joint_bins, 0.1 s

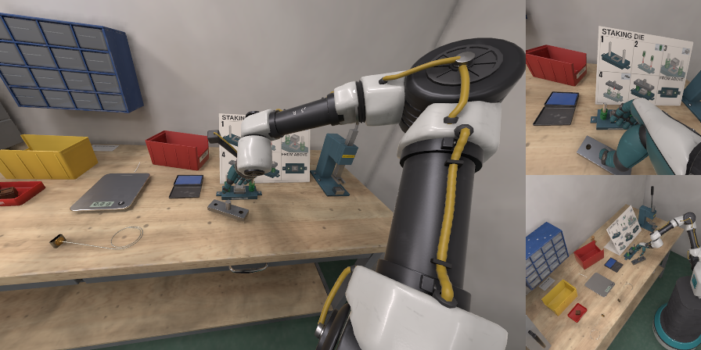R joints -1 134 116 -103 45 -59, 489 -362 123, 40 21 -89, 49 -87 1, 52, tips 15 13 124, 21 80 126, 4 80 125, -13 81 121, -27 83 110. Torso joints 239. Base. Head -48 27. Camera 119 -72 456, 54 -66 -53, -73 -67 10

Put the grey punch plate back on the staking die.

124 130 131 121 126 139 139 128 128 128 128 128 128 128 128 128 128 128 128 128 128 128 128 128 128 128 128 128
